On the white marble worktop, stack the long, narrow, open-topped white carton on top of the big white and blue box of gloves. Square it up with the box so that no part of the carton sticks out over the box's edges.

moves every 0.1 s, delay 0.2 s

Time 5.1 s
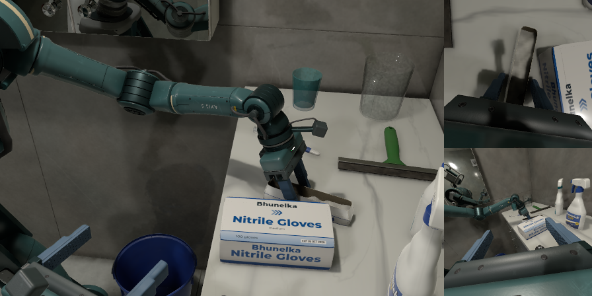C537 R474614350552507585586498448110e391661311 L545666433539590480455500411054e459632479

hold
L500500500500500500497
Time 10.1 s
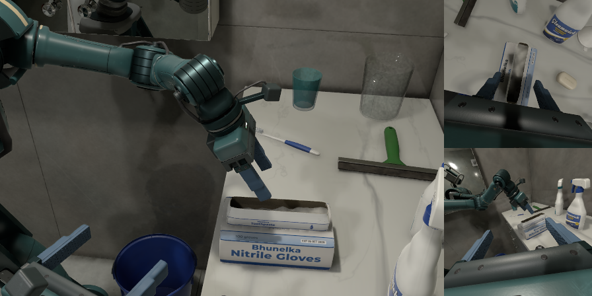C537 R474613350552507585586498448110e391661311 L523629406554584494490500400069e469610474

L501494500
hold
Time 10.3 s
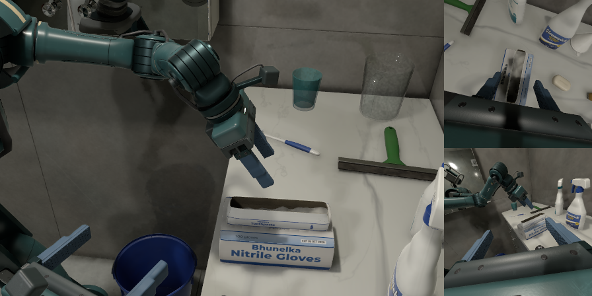C537 R474613350552507585586498448110e391661311 L524624406555583494490499400069e469607474

hold
hold
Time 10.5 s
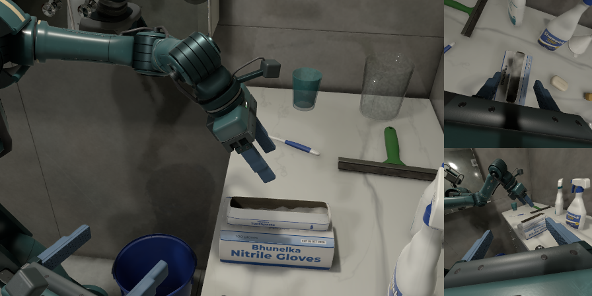C537 R474614350552507585586498448110e391661311 L524623406555583494490499400069e469607475

hold
hold
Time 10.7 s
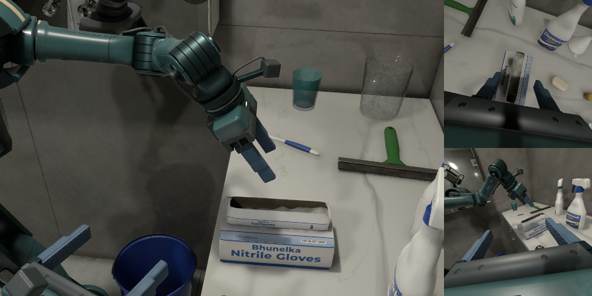C537 R474614350552507585586498448110e391661311 L524623406555583494490499400069e469607475

hold
hold
